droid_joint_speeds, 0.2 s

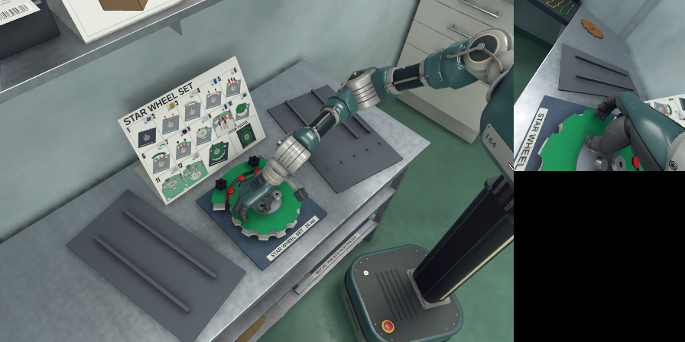R joints 36 36 -48 92 29 -61 34, 599 -141 865, 0 -1 -100, 99 15 0, 38, tips 21 19 125, 24 72 126, 6 72 125, -10 40 66, -21 40 59. Torso joints 781. Base. Camera 719 400 1812, -14 -58 -80, -98 22 1

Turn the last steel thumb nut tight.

[0.09, -0.04, 0.01, -0.19, 0.09, 0.08, -0.13, 0.64, -0.009, 0.005, 0.000, 0.000, 0.000, 0.000, 0.000, 0.000, 0.000, 0.000, 0.000, 0.000, 0.000, 0.000, 0.000, 0.000, 0.000, 0.000, 0.00]
